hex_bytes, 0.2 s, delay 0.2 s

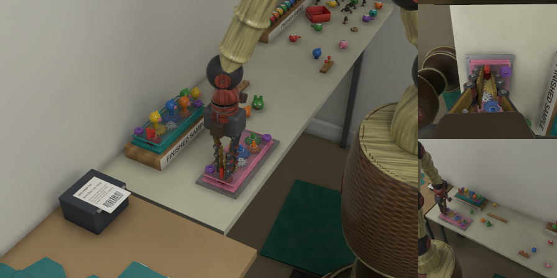R 20 874 989, 0 100 0, -87 0 48, 15. Base. Camera 931, -1 62 78, 100 2 0

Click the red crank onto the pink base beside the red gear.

801805819800800800EF3800800800
